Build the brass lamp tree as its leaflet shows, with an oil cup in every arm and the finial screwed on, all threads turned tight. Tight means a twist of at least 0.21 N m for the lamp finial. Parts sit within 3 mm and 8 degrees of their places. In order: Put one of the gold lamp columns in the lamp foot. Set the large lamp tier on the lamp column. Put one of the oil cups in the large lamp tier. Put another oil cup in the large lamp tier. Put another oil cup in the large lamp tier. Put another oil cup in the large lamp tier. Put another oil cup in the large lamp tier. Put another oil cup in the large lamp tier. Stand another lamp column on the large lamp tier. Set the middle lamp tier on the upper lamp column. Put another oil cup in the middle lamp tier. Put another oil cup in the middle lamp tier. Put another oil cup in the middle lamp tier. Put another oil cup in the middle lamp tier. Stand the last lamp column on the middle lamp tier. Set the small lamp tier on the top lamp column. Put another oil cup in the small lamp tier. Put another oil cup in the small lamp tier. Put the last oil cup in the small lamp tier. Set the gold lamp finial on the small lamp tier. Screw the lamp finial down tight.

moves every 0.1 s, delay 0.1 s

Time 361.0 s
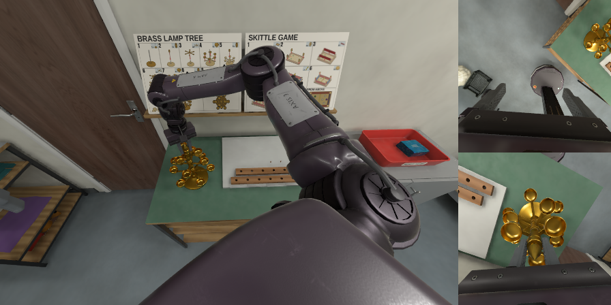C550 R453629360500600500410500457029e521537339 L399565264500600500578500563110e406493188 E461550

R502500501500554501500
R502500501500553501500e498502500
R502500501500553500500e497500499
R502500501500554500500e497500499
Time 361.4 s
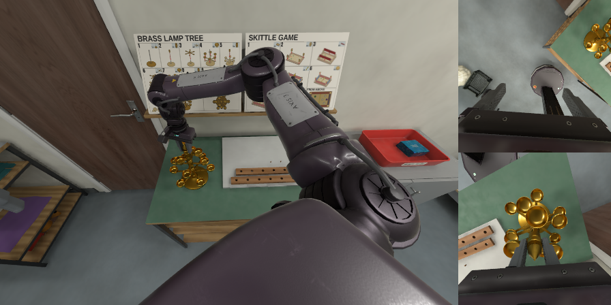C550 R453629360500600500412500547029e521537339 L399565264500600500578500563110e406493188 E461550

R503500501500554500500e499503500
R503500501500553500500e499503500
R503500500500553500500e497499499
R503500500500554500500e497500499
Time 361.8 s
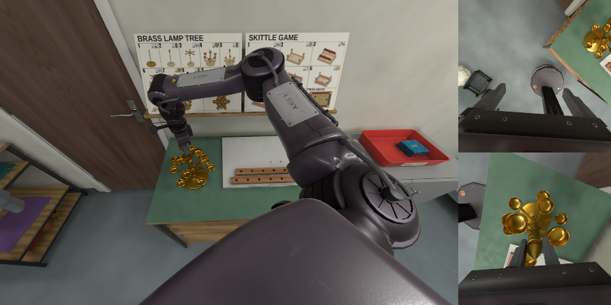C550 R453629360500600500474500597029e521537339 L399565264500600500578500563110e406493188 E461550

R503500500500554500500e497501499
R503500500500553500500e499503500
R503500500500553500500e497500499
R503500499500554500500
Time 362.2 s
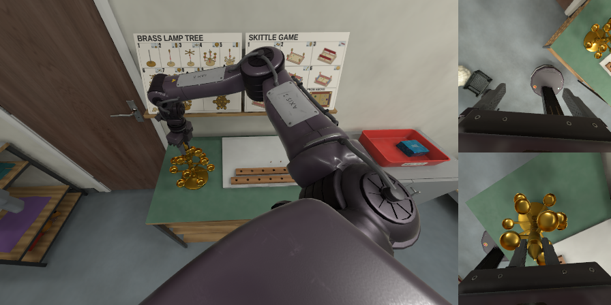C550 R453629360500600500544500590029e521538339 L399565264500600500578500563110e406493188 E461550

R503500499500554500500e499508501
R503500499500553500500
R503500499500548500500
R503500499500529500500
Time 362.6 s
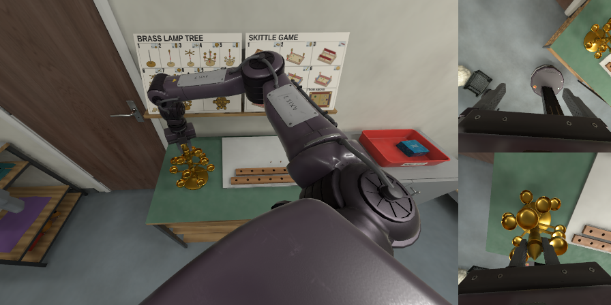C550 R453629360500600500596500529029e521540339 L399565264500600500578500563110e406493188 E461550

hold
hold
R502500499500500500510
hold
hold
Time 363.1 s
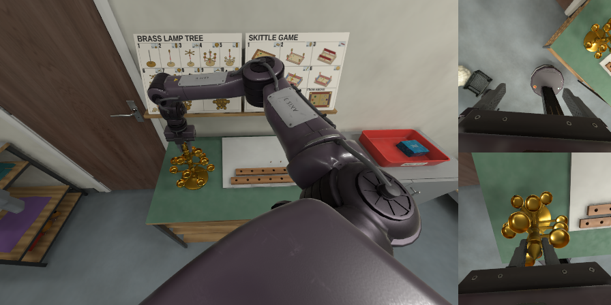C550 R453629360500600500600500503029e522542340 L399565264500600500578500563110e406493188 E461550

hold
hold
hold
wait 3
R501499499500485501500
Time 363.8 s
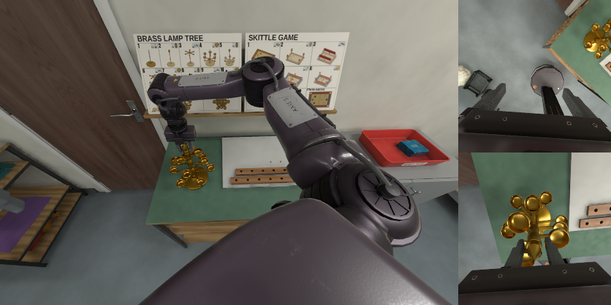C550 R453629360500600500600500503039e522542340 L399565264500600500578500563110e406493188 E461550

R501499499500463500500e497492498
R501499499500451500500
R500499498500447500500
R501499499500446500500e493489496
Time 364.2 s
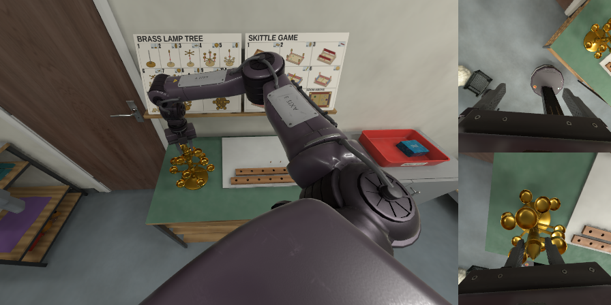C550 R453630360500600500588500548039e521540339 L399565264500600500578500563110e406493188 E461550

R501499499500446500500
R501498499500447500500
R501499499500447500500e493489495
R501499499500447500500
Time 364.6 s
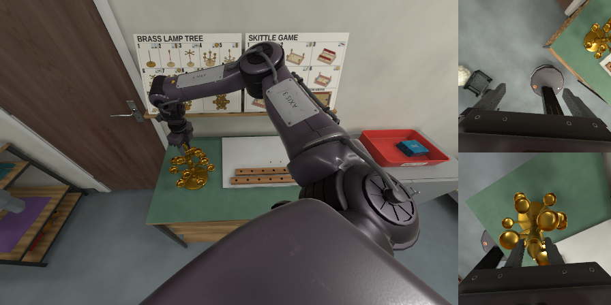C550 R453629360500600500514500599039e520533337 L399565264500600500578500563110e406493188 E461550

R501499499501446500500e495495497
R501499499501446501500e496500499
R502500499500447500500e497501499
R502500500500447500500e496501499
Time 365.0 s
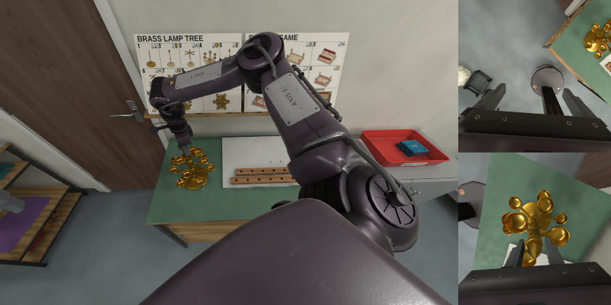C550 R453629360500600500445500584039e519531337 L399565264500600500578500563110e406493188 E461550

R501499499500447500500e497503500
R501499499500447500500
R501500499500446500500e497504500
R501499499500446500500
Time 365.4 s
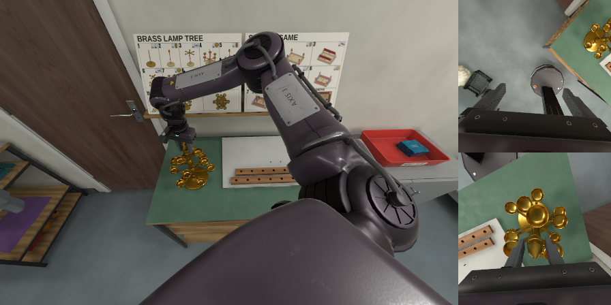C550 R453629360500600500402500517039e519531336 L399565264500600500578500563110e406493188 E461550

R502499499500447500500e497501499
R501499499501447501500e498505501
R501500499500447500500
R502499499500447500500e496501499
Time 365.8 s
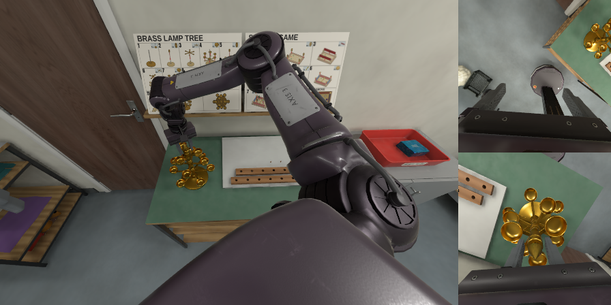C550 R453629360500600500420500439039e519531337 L399565264500600500578500563110e406493188 E461550

R501499499500446500500e498503500 L501500499
R501500499500446500500e498503500
R501499500500447500500e497501499
R501499500500447500500e497501499
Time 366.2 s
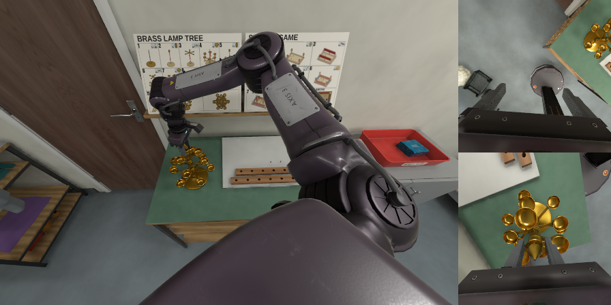C550 R453629360500600500490500400039e519531337 L399565264500600500578500563110e406493188 E461550

R501499499500446500500e496501499
R501500499500446500500e498503500
R501500499500447500500
R502499499500461500500
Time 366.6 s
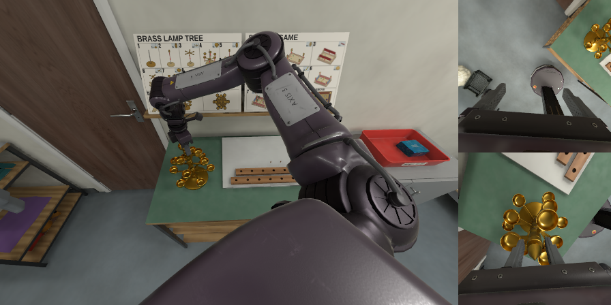C550 R453629360500600500574500432039e519530336 L399565264500600500578500563110e406493188 E461550

R501498499500483500500
R501499499
R501499499500500500500
R501500499500500500461
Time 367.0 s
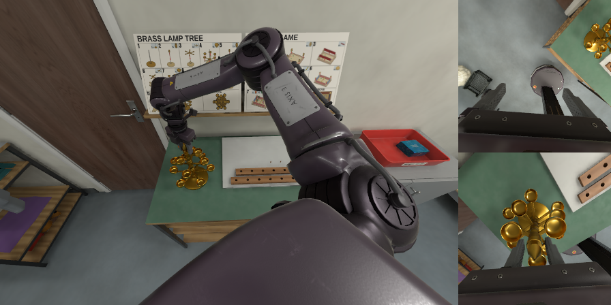C550 R453629360500600500588500453039e518529336 L399565264500600500578500563110e406493188 E461550

hold
hold
hold
hold
hold
